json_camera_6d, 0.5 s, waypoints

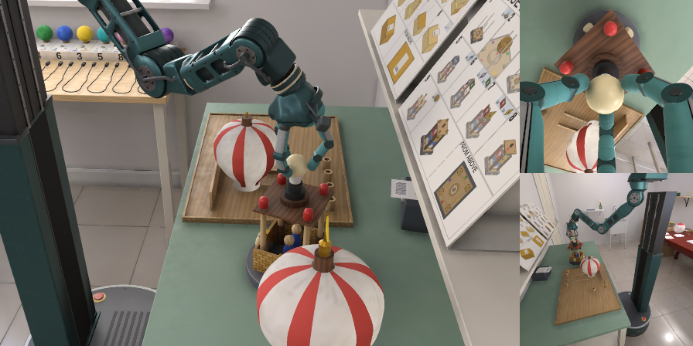R 67 -18 1080, 2 86 51, -100 -1 6, 41, tips 0 -30 152, 24 14 152, -26 15 152. Base. Camera 838, 1 -84 -54
{"arm": {"position": [0.067, -0.018, 1.080], "rotation": [-0.056, 0.509, -0.859, -0.998, -0.014, 0.057], "gripper": 0.041, "thumb": [0.000, -0.030, 0.152], "index": [0.024, 0.014, 0.152], "middle": [-0.026, 0.015, 0.152]}, "base": [0.000, 0.000, 0.000]}

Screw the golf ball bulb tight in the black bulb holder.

{"arm": {"position": [0.066, -0.018, 1.079], "rotation": [0.763, 0.326, -0.558, -0.645, 0.440, -0.625], "gripper": 0.048, "thumb": [0.000, -0.032, 0.152], "index": [0.027, 0.015, 0.152], "middle": [-0.028, 0.016, 0.152]}, "base": [0.000, 0.000, 0.000]}
